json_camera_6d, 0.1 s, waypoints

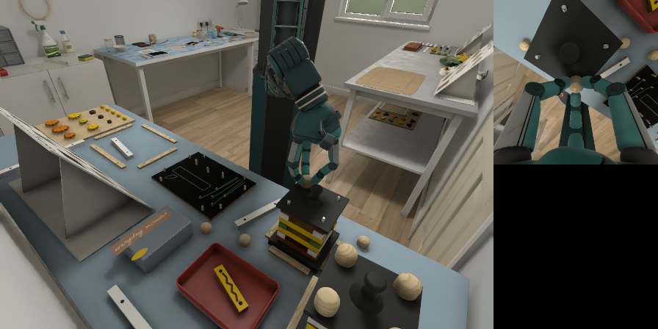R 135 24 563, -2 87 48, -86 -26 44, 19, tips 0 -17 154, 15 9 153, -17 10 154. Base. Camera 501, 3 -81 -58
{"arm": {"position": [0.135, 0.024, 0.563], "rotation": [-0.514, 0.407, -0.755, -0.858, -0.264, 0.441], "gripper": 0.019, "thumb": [0.000, -0.017, 0.154], "index": [0.015, 0.009, 0.153], "middle": [-0.017, 0.010, 0.154]}, "base": [0.000, 0.000, 0.000]}

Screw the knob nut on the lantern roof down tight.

{"arm": {"position": [0.134, 0.027, 0.566], "rotation": [-0.706, 0.332, -0.625, -0.708, -0.350, 0.613], "gripper": 0.004, "thumb": [0.000, -0.013, 0.152], "index": [0.012, 0.007, 0.153], "middle": [-0.009, 0.005, 0.152]}, "base": [0.000, 0.000, 0.001]}
